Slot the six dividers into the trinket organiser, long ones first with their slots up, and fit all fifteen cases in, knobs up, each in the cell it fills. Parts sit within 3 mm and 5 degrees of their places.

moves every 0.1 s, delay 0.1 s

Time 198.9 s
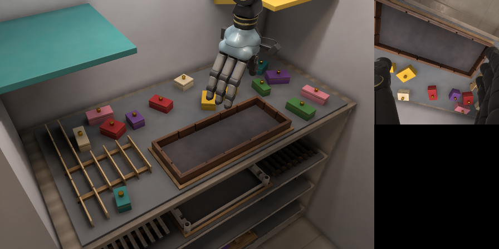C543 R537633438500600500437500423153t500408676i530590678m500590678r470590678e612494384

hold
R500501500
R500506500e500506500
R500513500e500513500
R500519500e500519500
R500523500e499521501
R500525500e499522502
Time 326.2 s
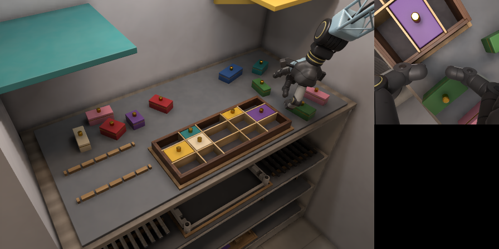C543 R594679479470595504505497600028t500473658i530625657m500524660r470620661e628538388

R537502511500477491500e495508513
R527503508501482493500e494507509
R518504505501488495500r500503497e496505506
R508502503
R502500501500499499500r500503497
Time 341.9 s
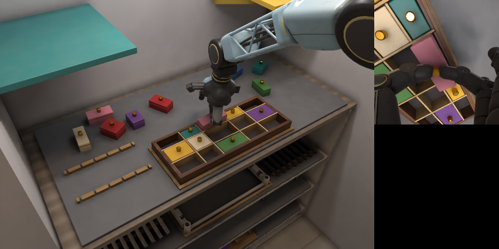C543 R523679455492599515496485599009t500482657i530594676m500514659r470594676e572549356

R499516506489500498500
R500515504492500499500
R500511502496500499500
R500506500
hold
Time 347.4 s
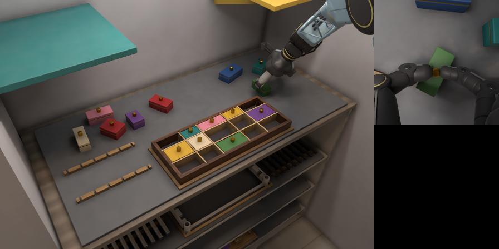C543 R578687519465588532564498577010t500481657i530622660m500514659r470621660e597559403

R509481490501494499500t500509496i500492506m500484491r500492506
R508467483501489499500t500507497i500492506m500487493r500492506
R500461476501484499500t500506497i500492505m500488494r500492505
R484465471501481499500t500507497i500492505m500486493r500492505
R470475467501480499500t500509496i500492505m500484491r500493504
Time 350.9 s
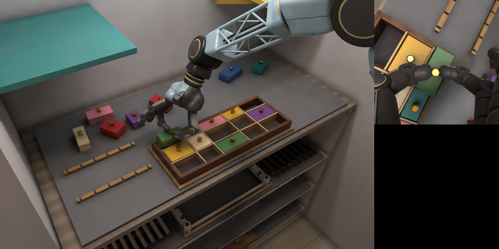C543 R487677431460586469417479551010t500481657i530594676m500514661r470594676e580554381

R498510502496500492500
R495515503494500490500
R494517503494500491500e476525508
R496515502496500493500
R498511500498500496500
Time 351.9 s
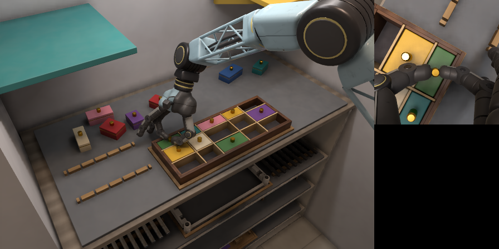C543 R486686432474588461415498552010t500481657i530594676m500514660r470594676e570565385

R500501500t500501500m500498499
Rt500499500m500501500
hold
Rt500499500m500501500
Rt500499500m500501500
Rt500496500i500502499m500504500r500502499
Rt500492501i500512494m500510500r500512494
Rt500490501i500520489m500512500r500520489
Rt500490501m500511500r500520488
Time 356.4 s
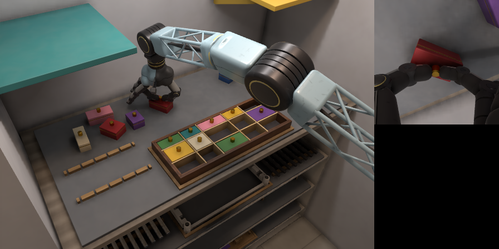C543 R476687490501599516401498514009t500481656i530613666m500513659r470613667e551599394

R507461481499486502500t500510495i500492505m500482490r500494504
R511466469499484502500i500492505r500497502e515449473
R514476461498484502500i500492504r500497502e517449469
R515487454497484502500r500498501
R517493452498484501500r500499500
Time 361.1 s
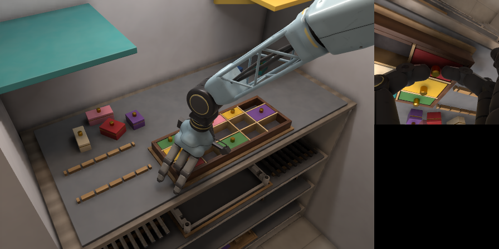C543 R502686409483598509442498419020t500477656i530600673m500519659r470601673e584540355

R500498500t500494502i500515490m500505501r500514490
R500489500500499501500i500509493m500502501r500510492
R500480505501497501500i500506495m500498501e511493496
R499473517501494502500t500503500m500497500e514493501
R497474529502491503500t500505500m500497500
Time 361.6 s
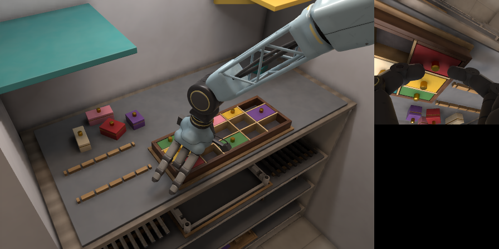C543 R502682410482598510443498418035t500469658i530623659m500527660r470623658e587539354

R496484540502489504500r500501499
R495493546502489504500
R495499548501490504500
R496500544501490504500
R497499534502492504500
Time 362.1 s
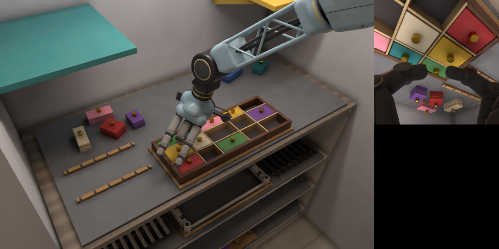C543 R500675430475596509460498408028t500473658i530624657m500524660r470624657e591540366

R498500523501495503500
R499500511
hold
hold
hold
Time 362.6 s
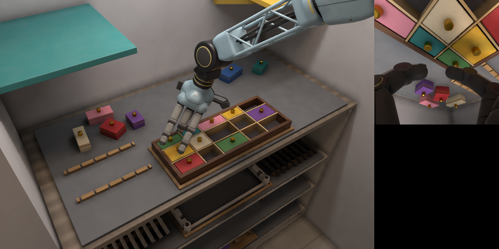C543 R499675441470595507468497405028t500474658i530624657m500524660r470624657e592543375

R500499500
Re500501496
Re501504495
Re503507496
Re504508496
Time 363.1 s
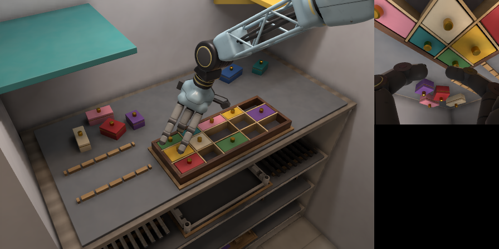C543 R499674441470595507467497405028t500474658i530624657m500524660r470624657e592544373

Re505510495
Re506512494
R500499500e506513493
Re506514493
Re506515494
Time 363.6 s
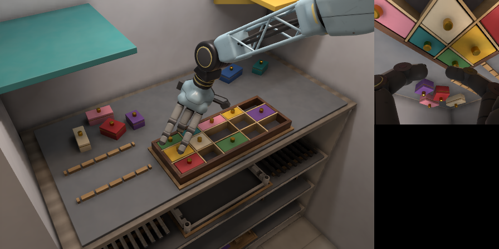C543 R499674441470595507468497405028t500474658i530624657m500524660r470624657e595550371

Re507515494
Re506515494
Re506516494
Re506517494
Re506517494
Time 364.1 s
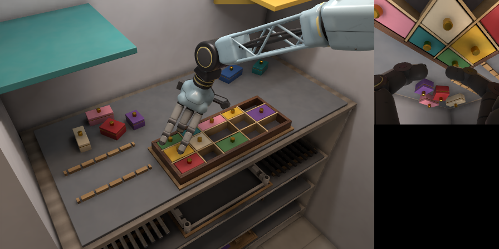C543 R499674441470595507468497405028t500474658i530624657m500524660r470624657e598558368

R500500500e505515495
Re504513497
Re503511497
R500501500e502509497
Re502506498
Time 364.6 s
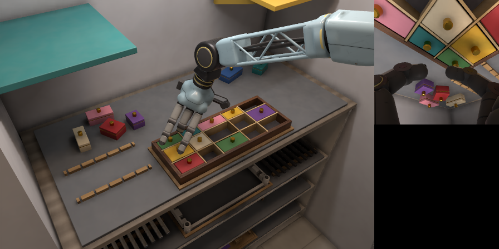C543 R499674441470595507468497405028t500474658i530624657m500524660r470624657e600566365

hold
hold
hold
hold
R491501505
R480502511
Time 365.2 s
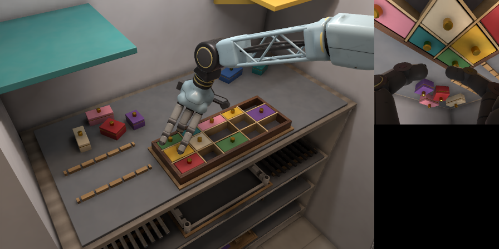C543 R499674441470595507468497405028t500474658i530624657m500524660r470624657e601567365

R468505518501500500500
R461506523
R457506525
R455507527
R455506526
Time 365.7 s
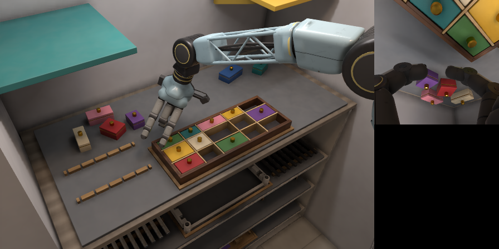C543 R482676451471595508468498405028t500474658i530624657m500524660r470624657e587578374

R458507524
R467508519
R477507514
R488504507
hold
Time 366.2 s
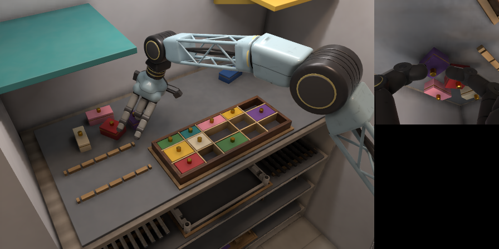C543 R462680462471595508468498405028t500474658i530624657m500524660r470624657e572596385

hold
hold
R486509507m500498500e486518504
R473518512501500500500t500503500m500495500
R475522509m500495500
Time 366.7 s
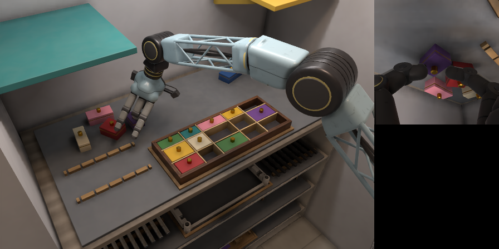C543 R460681464470595508468498405027t500474658i530624657m500524660r470625657e569599386

R489513504t500504500m500495500
R498504502t500504500m500495500
Rt500504500m500495500
Rt500503500m500495500
Rt500503500m500501500
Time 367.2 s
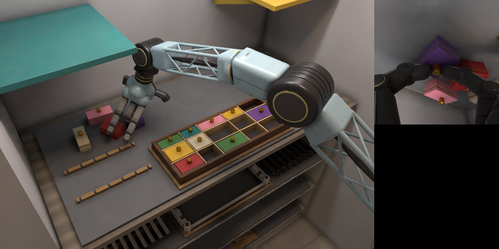C543 R453687467470595509468499405016t500478658i530624657m500517660r470625657e563607389

Rt500504500m500501500
Rt500504500
Rt500501499m500495498r500499501
R500502499t500504497i500494505m500487494r500495505
Rt500508495i500493506m500481490r500493506
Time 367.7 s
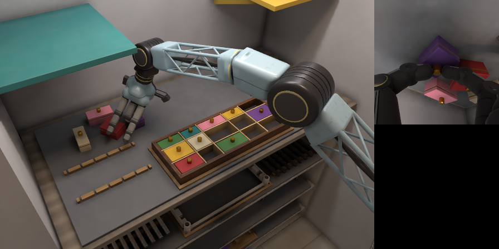C543 R453687467470595509468499405012t500482658i530624657m500517660r470624657e563607389

Rt500509495i500492506m500482490r500493506
R501499500t500510495i500492506m500482490r500491507
R502488500t500509496i500492506m500484492r500493505
R505475501t500506498i500492505m500489495r500494504
R516464501t500504498i500492505m500492496r500497502
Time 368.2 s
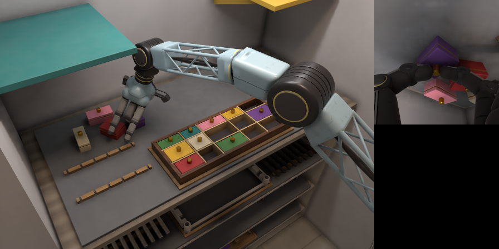C543 R453686467470595509468499405009t500482657i530613666m500514659r470611668e564607389

R529463502i500492505m500491495
R542469503t500506497i500492505m500489494
R550479502t500507497i500492505m500487493
R555489500t500508496i500493504m500485492
R554494497499502499500t500509495m500483490
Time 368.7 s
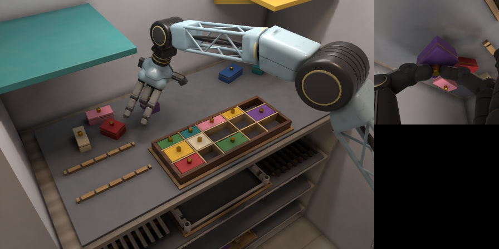C543 R470670468470595509467499405009t500482657i530601673m500514660r470605672e577591385

R542498495499512499500t500510494i500498501m500482489
R529500494499523500500
R517500492499528500500t500510495i500499500e500486472
R514500494499530500500
R511500494499530499500
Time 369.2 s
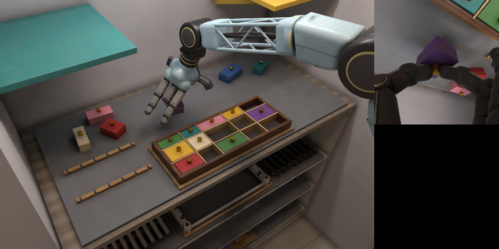C543 R490669465472595516443497418009t500482657i530597676m500514660r470605672e589577374

R511499494499529500500i500498500
R511499493500529500500
R511500493500529500500
R510500492500529500500
R510500492500529500500
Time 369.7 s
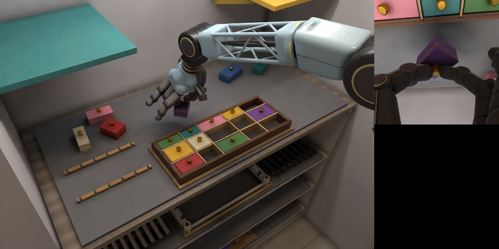C543 R497669462483595527408495461009t500482657i530594676m500514660r470605672e586574362

R509500491500530500500
R509500491500530500500
R508500490500529501500e485504483
R508500490500529501500
R507500490500529500500
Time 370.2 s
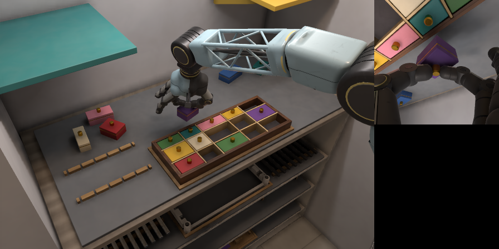C543 R502669457498595532401493515009t500482657i530594676m500514660r470605672e580575353

R508500490500529500500e489506493
R507500490501530500500e492505497
R507499490501530500500e491506498
R506500489501529501500e493505501
R506500489501529501500e493506502
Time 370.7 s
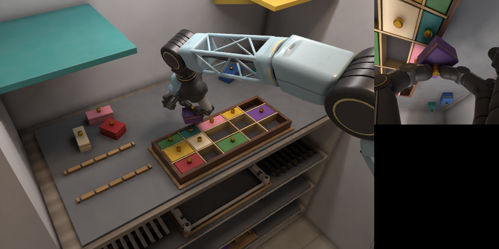C543 R507669452514595529424492564009t500482657i530594676m500514660r470605672e574578349

R506499490501529500500e491508501
R504500489500529500500e493506505
R505500488500529500500e494506506
R506499490501529500500
R505501489501529500500
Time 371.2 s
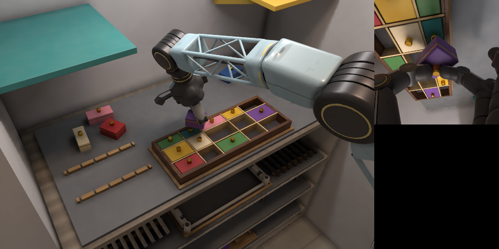C543 R510669445526595519468490594009t500482657i530594676m500514660r470605672e571581351

R504500489501529500500
R505500489501529500500
R505500488500529499500e495505506
R504500488500529499500e500502510
R505499489501530500500
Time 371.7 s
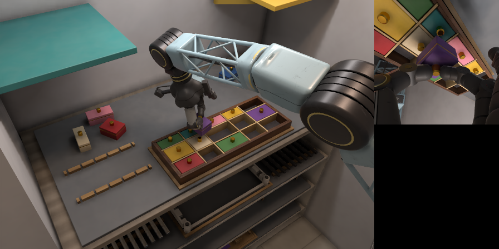C543 R512669439533594505522488597009t500482657i530594676m500514660r470605672e567584351

R505500489501530500500
R504500488500529499500
R505500489500529499500
R505500489500529499500
R505500488500529499500
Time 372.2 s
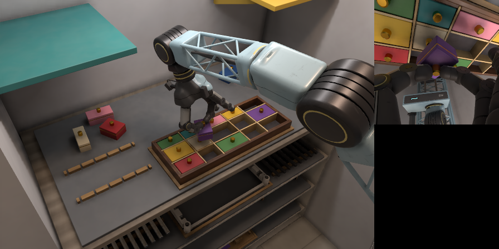C543 R515669432532594488570486570009t500482657i530594676m500514660r470605672e566585353

R504501488500529499500
R505501488501529499500e507494499
R505502488500529499500e512491502
R505503488500529499500e511491500
R504504489500529499500
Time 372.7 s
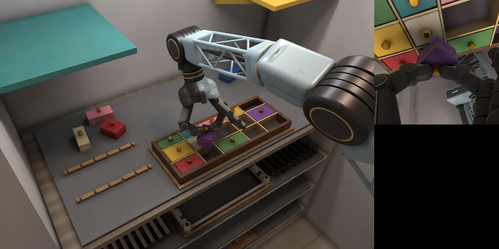C543 R517670425522594474596484523009t500482657i530594676m500514660r470605672e569582352

R504506490500529499500e511491498
R504508492500527499500e515490501
R503508495499523499500e510493500
R502506497500517500500e501498496
R500504499500509500500e497501495
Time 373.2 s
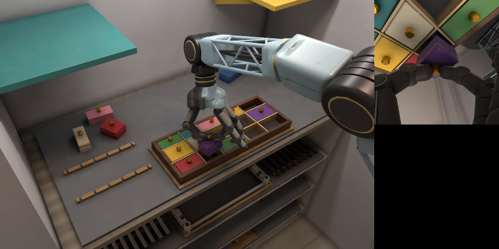C543 R519673420508593465595482473009t500482657i530594676m500514660r470605672e575578351

hold
R500500501t500508496m500484490
Rt500505498i500499501m500489494r500502499
Rt500503499m500492495
R501504500
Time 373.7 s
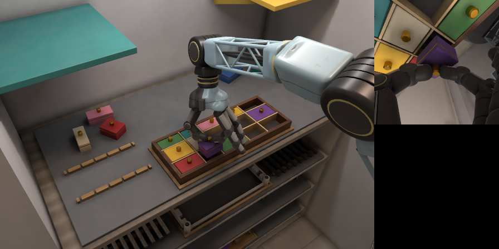C543 R519674420505593465592482466009t500482657i530594676m500514660r470606672e574578350

R501508500501500500500e503498503
R498507500i500501500
R497503501t500505498m500490494
R499506500502500504500t500504498m500491495
R503510499503500508500
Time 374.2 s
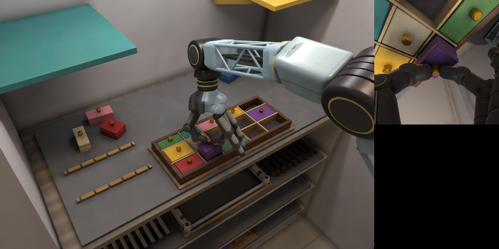C543 R518677420506594466592482466010t500481657i530595677m500514660r470607671e574578351

R506513498503500510500t500505498
R505516498504500510500t500506498m500489494r500501499
R504515499503500507500t500507497m500487492
R503510499t500508496m500485491r500500499
R501506500500500501500t500507497m500486492r500497502
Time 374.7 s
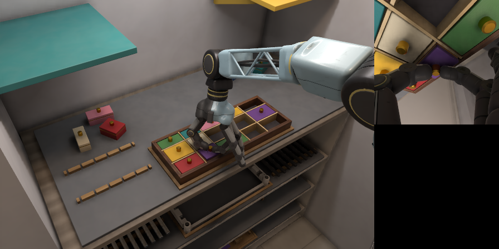C543 R520684419491595471594498465009t500482657i530595677m500514660r470607671e581573349

R500502500t500504499i500499500m500492496r500494503
Rr500493504
Rr500496502
Rt500503498m500493496r500498501
R500500500t500501499m500497498r500501500
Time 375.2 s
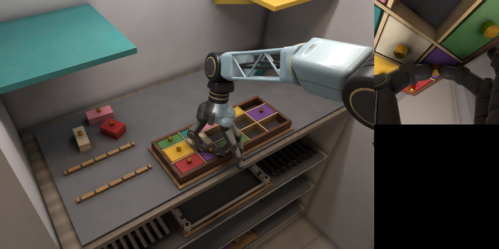C543 R520686419490595471594499465010t500481658i530593677m500514660r470601674e581573349

R500501500t500499500m500500499r500502499
Rm500501500
Rt500499500
Rt500499500m500501500
Rt500497500m500503500
Rt500493501i500509496m500508500r500506496
Rt500490501i500519489m500509500r500513491
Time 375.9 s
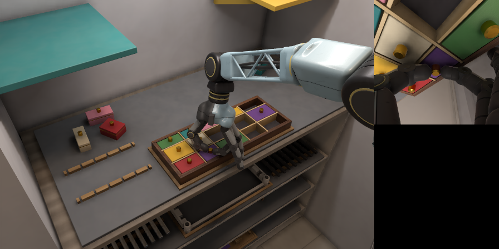C543 R520686419490595471594499465014t500479657i530594677m500516660r470603673e581573349

Rt500491501i500520488m500506500r500515490
R500501500t500492501i500519488r500515489
R501498500501500500500i500514490r500510492
R502489502501499500500i500509493r500506495
R507481507503497499500t500500501i500504496
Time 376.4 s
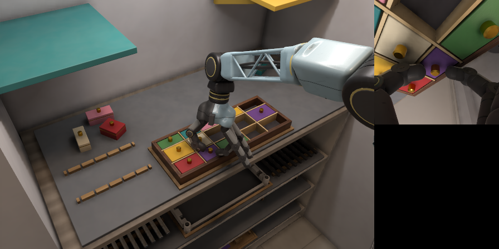C543 R520686420490595471594499465031t500470657i530620661m500524660r470621660e581573349

R519481520506493498500t500504500i500505496r500502498
R529486530509489497500t500505500
R534492536510488497500
R535496537511488498500r500503497
R536498538511488498500
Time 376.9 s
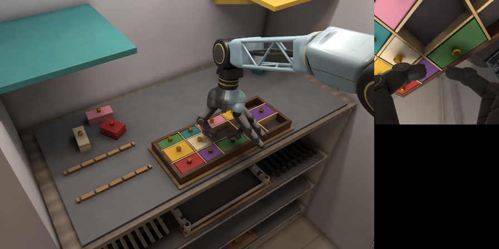C543 R531678431497598482598499479029t500472658i530624657m500524660r470622660e586570349

R536499539511488498500t500501500
R534500540511488499500
R534500541512488500500
R533500541512488500500
R532501541512488500500
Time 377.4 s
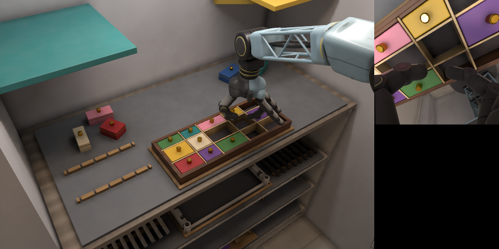C543 R550678453500600501600500502028t500473658i530625657m500524660r470622659e592568352

R530501543512488501500
R529500544512488502500
R528500546512488502500
R526501546511488503500
R524501547511488504500
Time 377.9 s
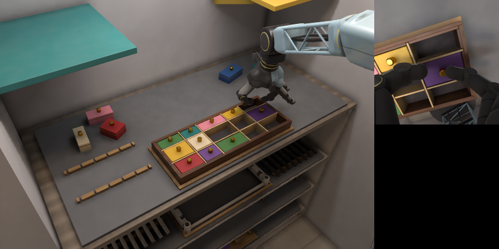C543 R566678476496598521597499524028t500473658i530625657m500524660r470622659e599566358

R523501548511488504500e509503521
R522501549511489505500e502507522
R520501550511489505500e498510524
R518501551511488506500e497513528
R517501552511488506500e497515532
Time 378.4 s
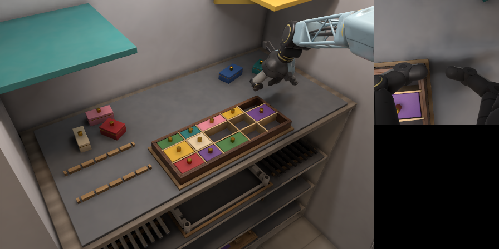C543 R578678502483591536589499545028t500473658i530625657m500524660r470622659e601570371

R516501553511488507500e498518535
R515501552510488507500e498522538
R513501550509489507500e505522540
R511502548509490508500e515520541
R511502547509490508500e522520542
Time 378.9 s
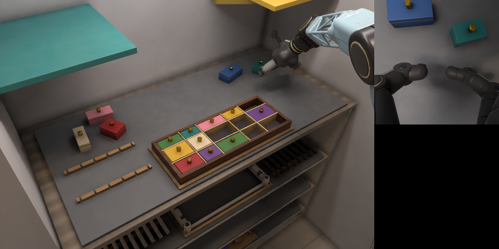C543 R585678529464582545577499564028t500473658i530625657m500524660r470622659e600580390

R511502548508489508500e525524544
R508504541507491508500e523523539
R507505531505493507500e518520531
R503503517503496504500e511513518
R501501507502499502500
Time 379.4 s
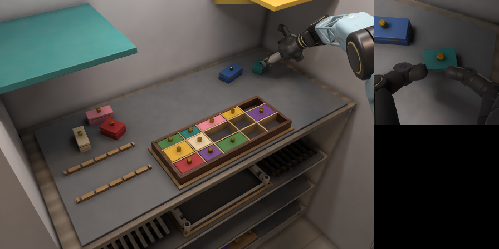C543 R590680551447571546565499576028t500473658i530625657m500524660r470622659e611592411

hold
hold
R489510509t500501500m500499500r500503497
R479519516t500504500m500496500
R482521514t500505500m500495500
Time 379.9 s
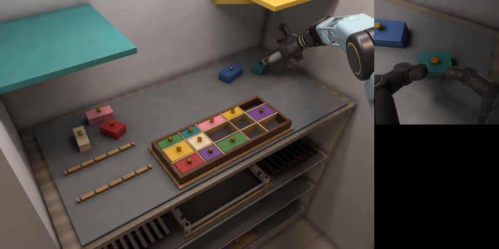C543 R589681554445569547564499577028t500474658i530625657m500524660r470622659e612595414

R492513506m500495500r500503497
R499505501501500501500t500504500m500495500
Rm500495500
Rt500502500m500495500
Rt500503500m500499500
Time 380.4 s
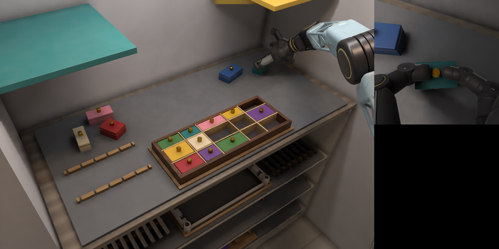C543 R584687558445569547564499577015t500479657i530625657m500517660r470621660e610599418

Rm500501500
Rt500503501
Rt500501500i500499501m500495498r500503497
Rt500504498i500495504m500487494r500500499
Rt500506497i500501499m500484492r500504496
Rr500504496
Rm500487493r500504496
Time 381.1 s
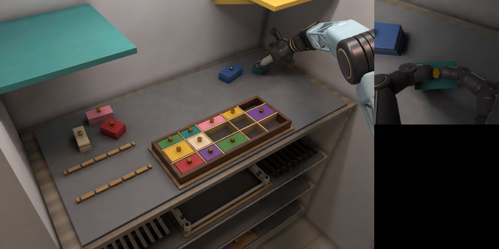C543 R584687558445569547564499577010t500482657i530622659m500515660r470618663e610599418

Rr500504496
Rr500504496
Rt500505498r500504497
hold
hold
hold
